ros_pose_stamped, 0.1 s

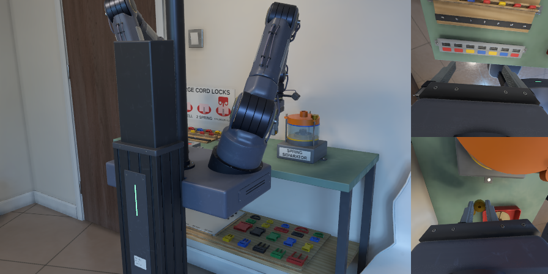R 481 -64 79, 0 0 -100, -99 -14 0, 26. L 332 416 197, 0 0 -100, 0 -100 0, 110. Base. Camera -914 -741 442, 78 57 -24, 58 -81 -2
right_pose: {position: {x: 0.4811, y: -0.0637, z: 0.0792}, orientation: {x: 0.753, y: -0.658, z: 0.001, w: 0.000}}
right_gripper: {position: 0.0263}
left_pose: {position: {x: 0.3318, y: 0.4157, z: 0.1966}, orientation: {x: 1.000, y: 0.000, z: -0.001, w: 0.001}}
left_gripper: {position: 0.1100}
base: {forward: 0.0000, left: 0.0000, turn_left: 0.000}

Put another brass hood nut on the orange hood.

right_pose: {position: {x: 0.4826, y: -0.0682, z: 0.1053}, orientation: {x: 0.871, y: -0.491, z: 0.000, w: 0.001}}
right_gripper: {position: 0.0158}
left_pose: {position: {x: 0.3319, y: 0.4157, z: 0.1966}, orientation: {x: 1.000, y: 0.000, z: -0.001, w: 0.000}}
base: {forward: -0.0001, left: -0.0001, turn_left: 0.000}
